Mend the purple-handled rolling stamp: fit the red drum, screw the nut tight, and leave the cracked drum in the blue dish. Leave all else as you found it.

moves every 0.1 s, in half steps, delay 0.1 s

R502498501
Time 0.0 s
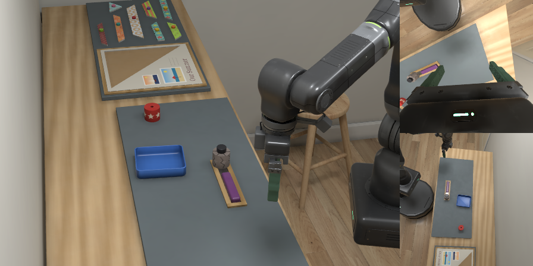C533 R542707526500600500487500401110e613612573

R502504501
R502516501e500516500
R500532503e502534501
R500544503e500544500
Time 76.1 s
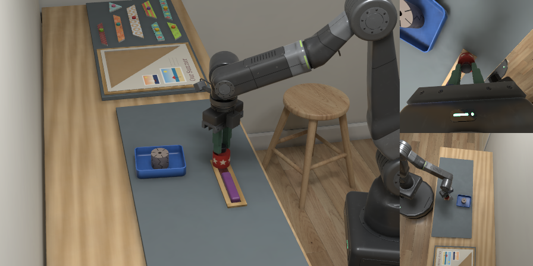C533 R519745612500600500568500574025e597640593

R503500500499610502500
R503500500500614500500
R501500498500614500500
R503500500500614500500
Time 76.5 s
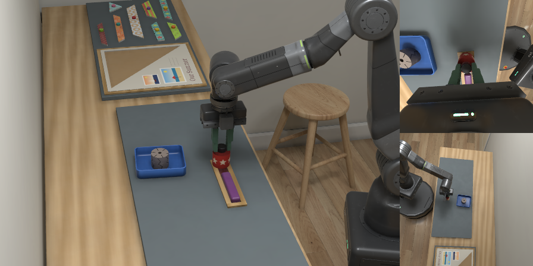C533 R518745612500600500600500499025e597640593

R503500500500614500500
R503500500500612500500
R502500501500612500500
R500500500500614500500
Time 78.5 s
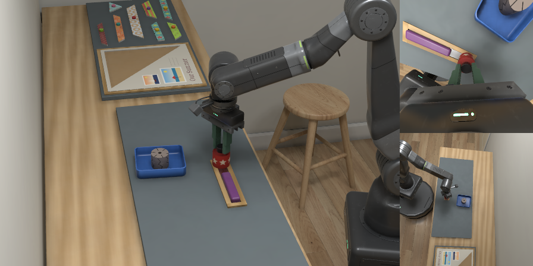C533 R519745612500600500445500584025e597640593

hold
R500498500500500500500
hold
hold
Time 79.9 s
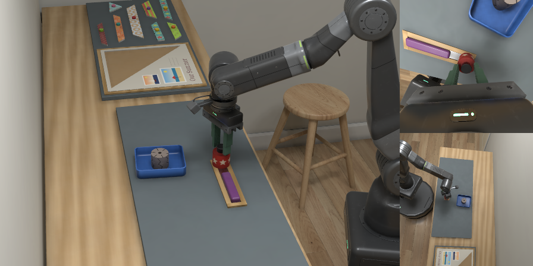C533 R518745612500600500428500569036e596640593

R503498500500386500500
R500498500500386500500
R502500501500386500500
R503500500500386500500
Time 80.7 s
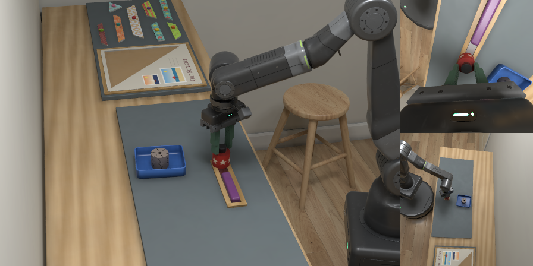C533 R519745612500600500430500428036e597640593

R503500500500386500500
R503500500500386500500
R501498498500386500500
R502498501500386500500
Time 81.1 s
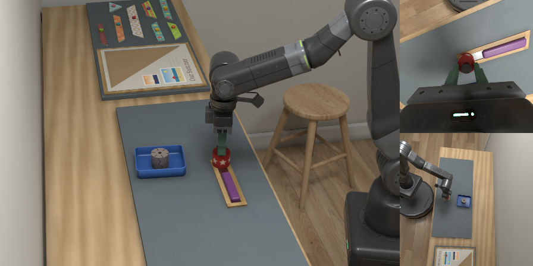C533 R519745612500600500507500400036e597640593

R502498501502388501500
R503500500502388501500
R501498498500386500500
R501498498501386498500
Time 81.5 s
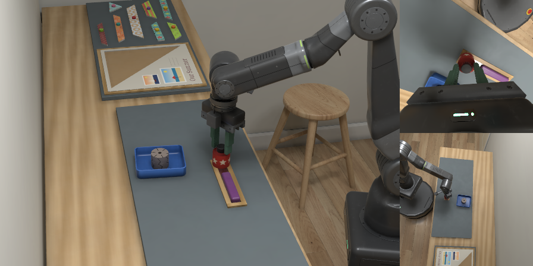C533 R519745612500600500584500447036e597640593

R502500501500386500500
R503500500500386500500
R502498501500388500500
R501498498500388500500
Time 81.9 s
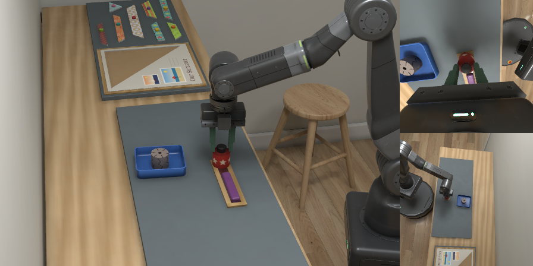C533 R519745612500600500599500517036e596640593

R502498501500400500500
R503500500500442500500
R503500500500480500500
hold
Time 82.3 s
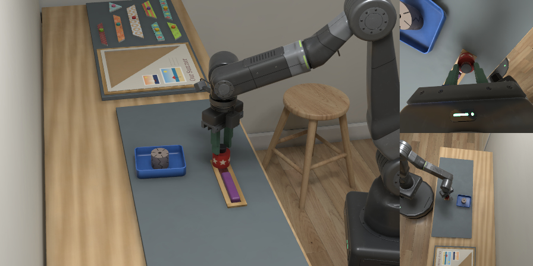C533 R519745612501600500566500575036e596640593

R500498500
R500498500499502502464
hold
hold
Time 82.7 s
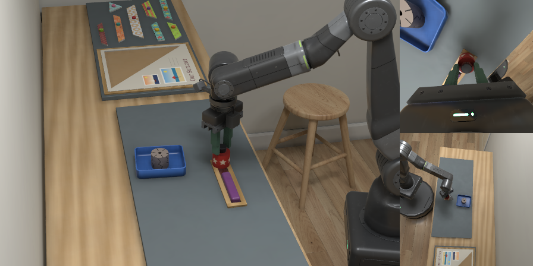C533 R518745612500600500566500575036e596640593

hold
hold
hold
R503498500500514500500
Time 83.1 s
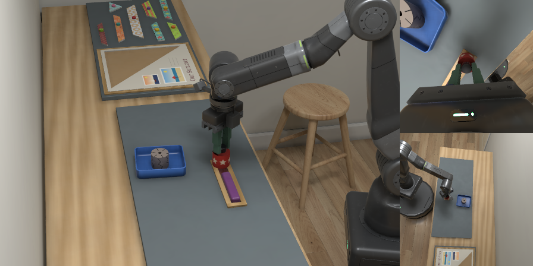C533 R518745612500600500567500575025e596640593

R503498500500554500500
R503498500500594500500
R501498498500610500500
R500498500500614500500
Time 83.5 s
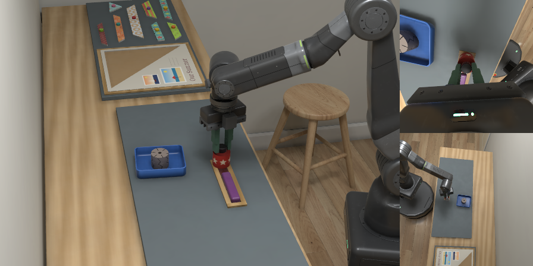C533 R519745612500600500596500526025e597640593

R500500500500614500500
R503500500500614500500
R503498500500614500500
R503498500500614500500
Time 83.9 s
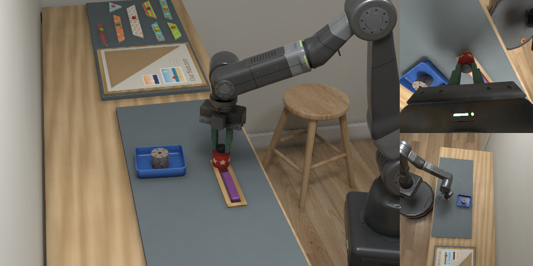C533 R519745612500600500584500446025e597640593

R502500501500612500500
R502500501500612500500
R501498498500614500500
R501498498500614500500
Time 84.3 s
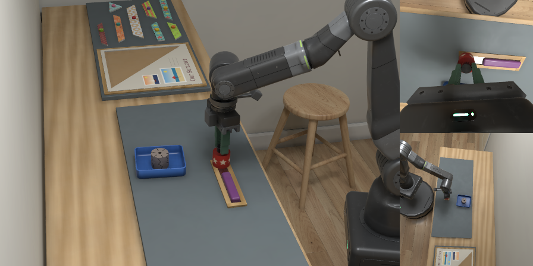C533 R519745612500600500516500401025e597640593

R503500500500614500500
R502500501500614500500
R502498501500614500500
R502498501500614500500
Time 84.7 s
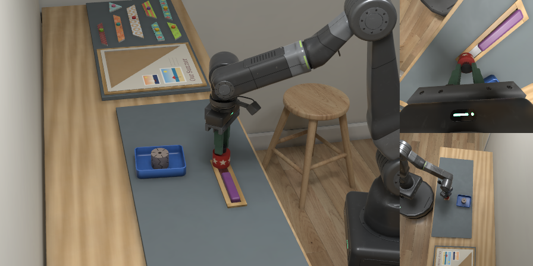C533 R519745612500600500438500422025e596640593

R502498501499614502500
R503500500499614502500
R501498498500612500500
R501498498500612500500
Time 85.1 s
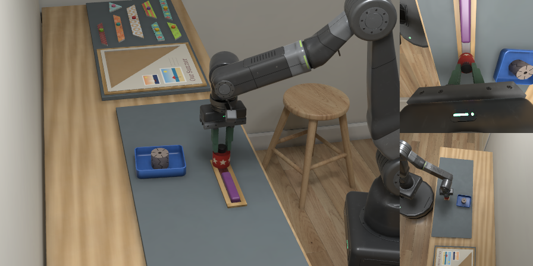C533 R519745612500600500401500484025e596640593

R501500498500614500500
R503498500500614500500
R503498500500614500500
R502498501502600501500
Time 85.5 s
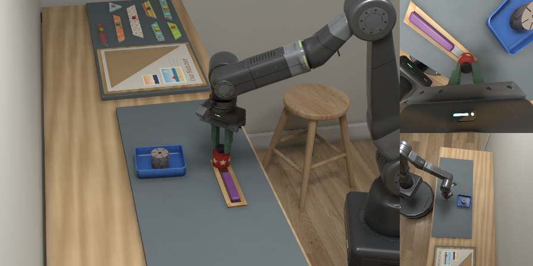C533 R519745612501600500422501562025e596640593

R502498501502558501500
hold
R500500500500502500500
hold
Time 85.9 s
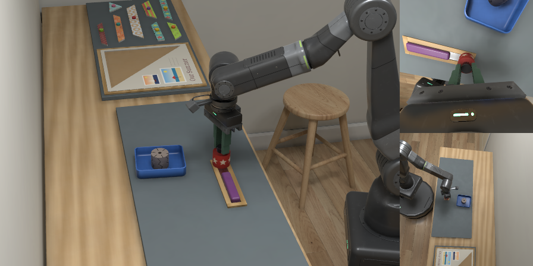C533 R519745612500600500449500586025e596640593

hold
R503498500502500501511
hold
hold
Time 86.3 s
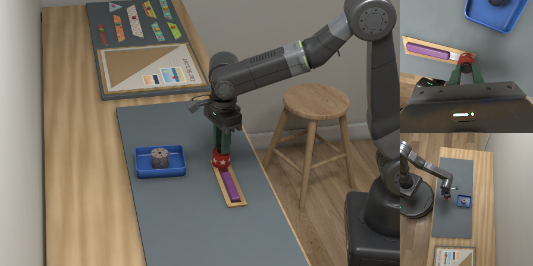C533 R519745612500600500449500586025e596640593

hold
R500500500500486500500
R500500500500444500500
R503500500500406500500
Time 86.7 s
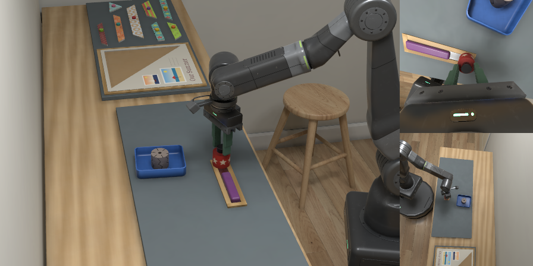C533 R518745612500600500435500576036e596640593

R503498500500390500500
R503498500500388500500
R502498501500386500500
R502498501500386500500
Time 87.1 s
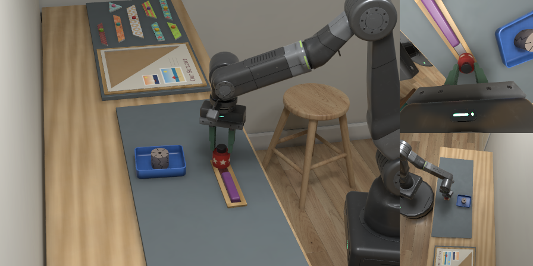C533 R519745612500600500401500514036e597640593

R500498500500386500500
R501500498500386500500
R503500500500386500500
R503500500501388498500
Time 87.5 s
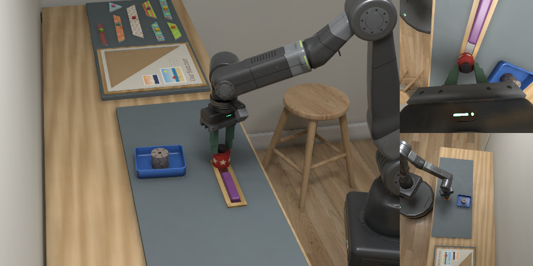C533 R518745612500600500431500428036e597640593

R503498500501388498500
R501498498500386500500
R502498501500386500500
R502500501500386500500
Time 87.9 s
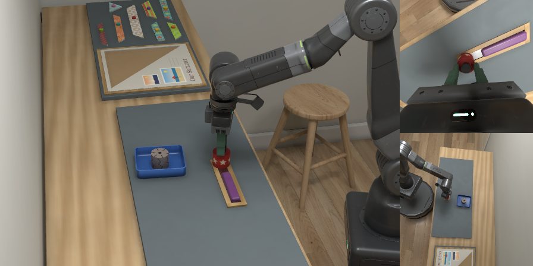C533 R519745612500600500496500400036e597640593

R500500500500386500500
R501498498500388500500
R503498500500388500500
R503498500500386500500
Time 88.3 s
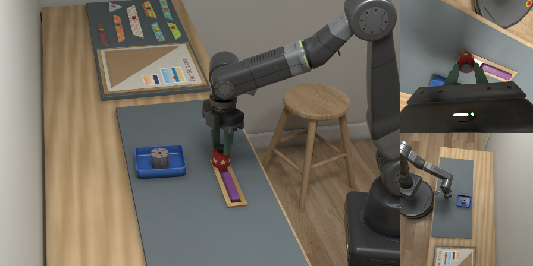C533 R518745612500600500571500430036e596640593

R502500501500386500500
R500500500500386500500
R501498498502386501500
R503498500502386501500
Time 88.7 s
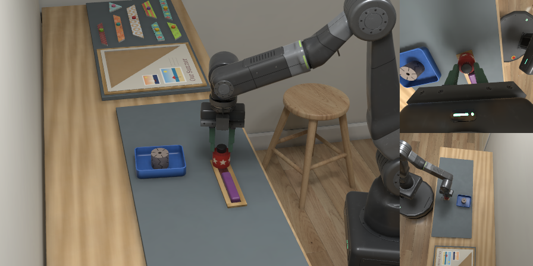C533 R518745612500600500600500507036e596640593

R503498500500388500500
R502500501500402500500
R502500501500442500500
R503498500500480500500
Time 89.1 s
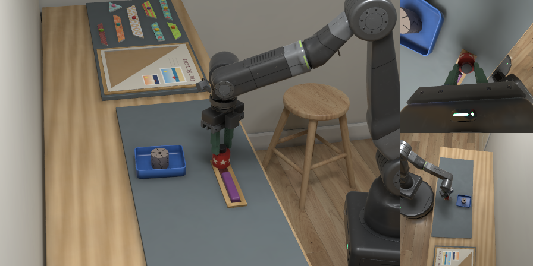C533 R519745612500600500567500574036e596640593

hold
hold
R500500500500500500464
hold
hold
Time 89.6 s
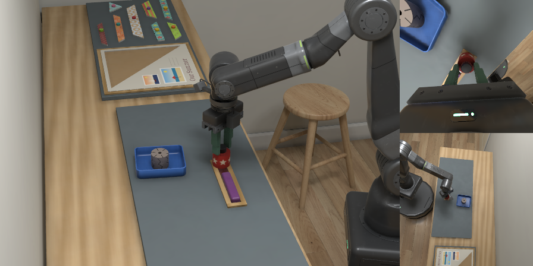C533 R519745612500600500566500575036e596640593

hold
R503498500
hold
R503498500500514500500
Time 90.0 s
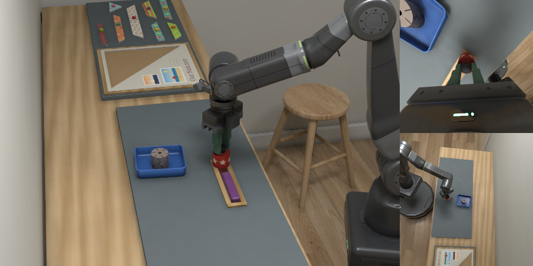C533 R518745612500600500566500575025e596640593

R503498500500556500500
R503498500500594500500
R503498500500610500500
R503498500500614500500
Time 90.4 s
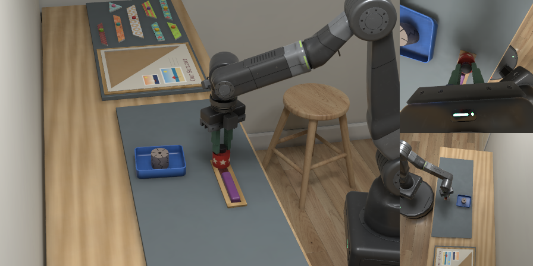C533 R519745612500600500593500537025e597640593

R503498500500614500500
R503498500500614500500
R502498501500614500500
R500498500498614499500
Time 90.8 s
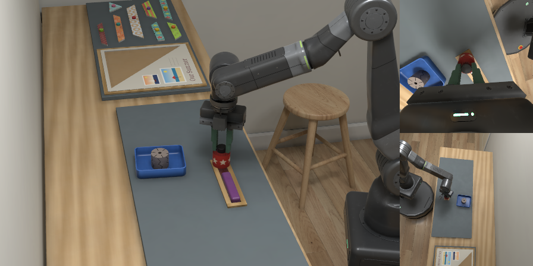C533 R519745612500600501589500455025e597640593

R501498498497614500500
R503498500499614502500
R503498500500614500500
R501498498500612500500
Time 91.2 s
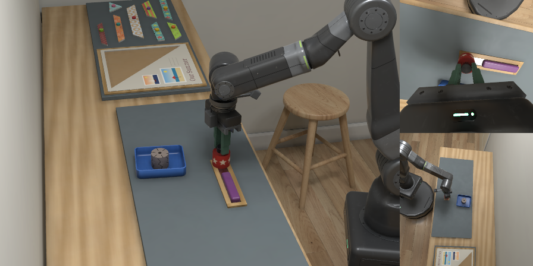C533 R519746612500600500536500407025e596640593

R501498498500612500500
R503498500499614502500
R502498501499614502500
R502498501500614500500
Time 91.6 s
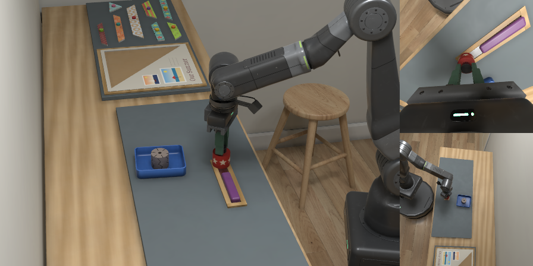C533 R519746612500600500455500411025e596640593

R502498501500614500500
R501498498500614500500
R501498498499614502500
R501500498502614501500
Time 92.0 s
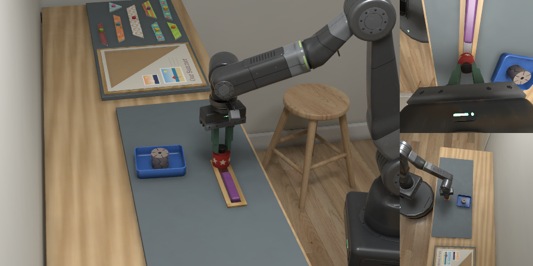C533 R519746612501600500404501474025e596640593

R503498500500614500500
R503498500500612500500
R502498501502614501500
R500498500502600501500
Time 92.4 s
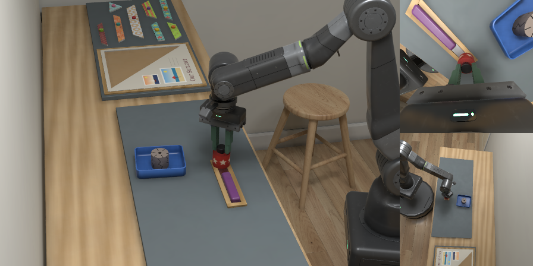C533 R519746612501600500415501553025e596640593

R500498500499560502500
hold
hold
R503498500502504501535
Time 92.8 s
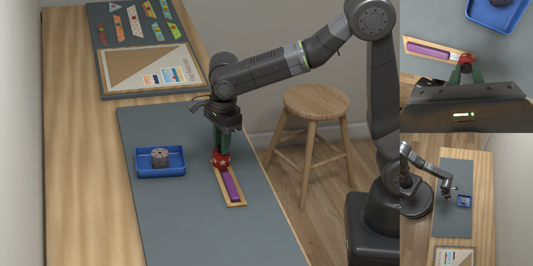C533 R518746612500600500448500585025e596640593

hold
R503498500500502500500
hold
R502500501
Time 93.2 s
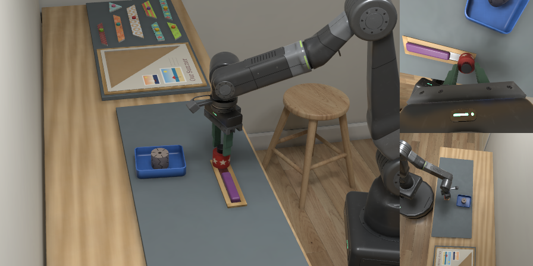C533 R519745612500600500448500586060e597640593

hold
hold
R501486498
R503468500
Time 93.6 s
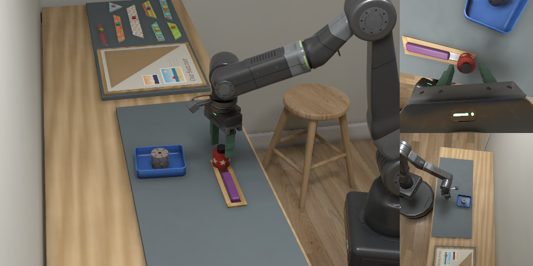C533 R518745612500600500449500586060e597640593

R508450499502498507500
R514440498503498515500
R521442496505496524500
R526452495507494528500
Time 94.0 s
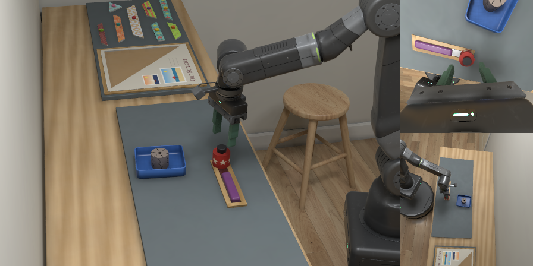C533 R520735612492600501448495585060e604638593

R529456495507492530500
R529458495506492532500
R528460496507494530500
R526462495507494528500
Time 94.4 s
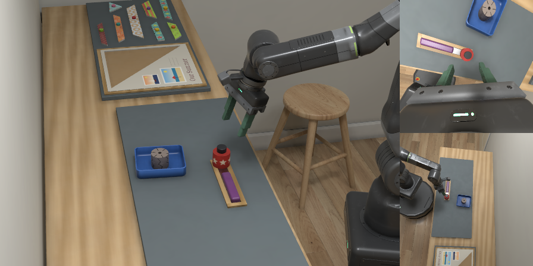C533 R526726611470595505446479582060e625634592

R521468496506496522500
R514478498505496516500
R507490498
R503496500500500503500
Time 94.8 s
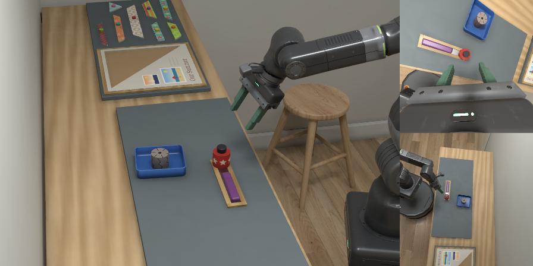C533 R530720610456589508448468579060e640634593

hold
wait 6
R499500502
hold
R500500500
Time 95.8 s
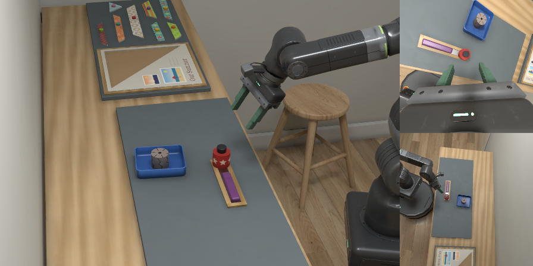C533 R530720610456589508448468579060e641634593

hold
hold
hold
hold
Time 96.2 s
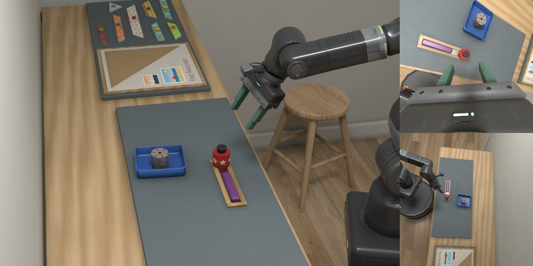C533 R530720610456589508448468579060e641634593

hold
hold
hold
hold
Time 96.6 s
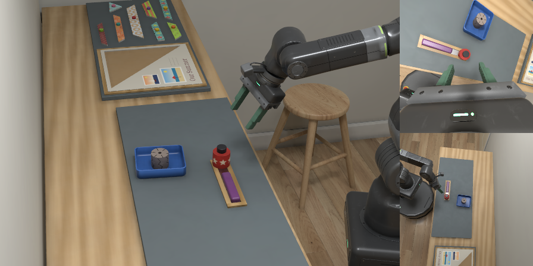C533 R530720610456589508448468579060e641634593

done
